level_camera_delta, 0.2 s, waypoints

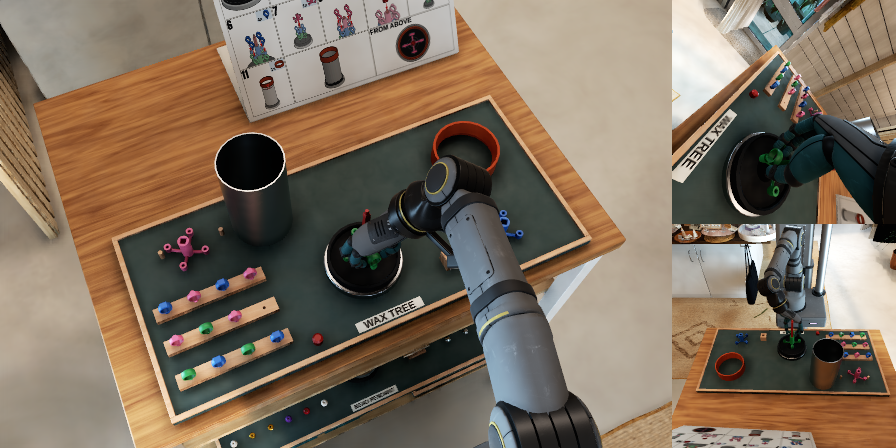R 49 881 421, 4 98 18, -98 8 -18, 22, tips 12 23 105, 21 57 106, 5 57 105. Base. Camera 968, 0 88 47, 100 1 0

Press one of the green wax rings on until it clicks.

R501500500500500500501t500499500i499499500m500500501 B500500500
